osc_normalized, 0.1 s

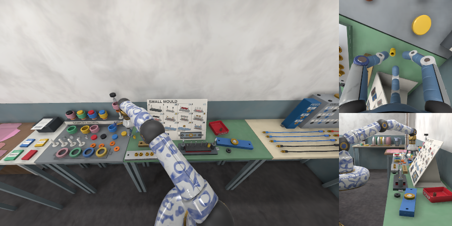R 592 344 59, -1 0 -100, 97 -23 -1, 37, tips 0 -26 147, 23 13 147, -23 14 147. Base. Camera 25 142 702, 76 -9 -65, -11 -99 0

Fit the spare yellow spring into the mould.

[-0.013, -0.001, -0.045, 0.000, 0.000, 0.000, 0.48, 0.000, 0.000, 0.000, 0.000, 0.000, 0.000, 0.000, 0.000, 0.000, 0.000, 0.000, 0.000]
